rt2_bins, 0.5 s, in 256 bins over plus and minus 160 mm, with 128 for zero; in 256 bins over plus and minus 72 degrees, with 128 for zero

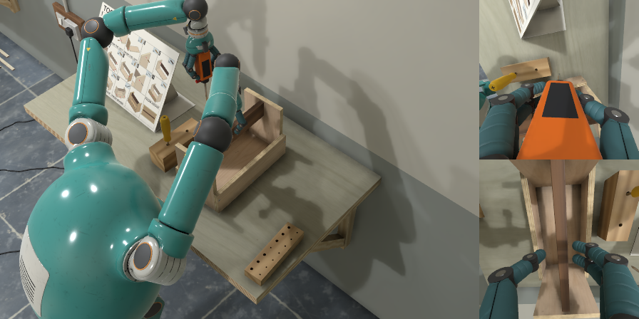R 478 154 213, -1 0 -100, -30 95 0, 40, tips 0 -29 145, 12 28 147, -12 28 147. L 494 346 281, 1 -2 -100, 100 2 1, 35, tips 0 26 144, 12 -26 146, -12 -26 146. Base. Camera -136 -1044 1605, 31 58 -76, 86 -50 -3

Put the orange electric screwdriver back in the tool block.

0 124 109 134 128 128 128 174 128 128 128 128 128 128 128 128 128 109 119 114 128 128 69 215 128 128 128 128 128 128 128 128 128 128 128 128
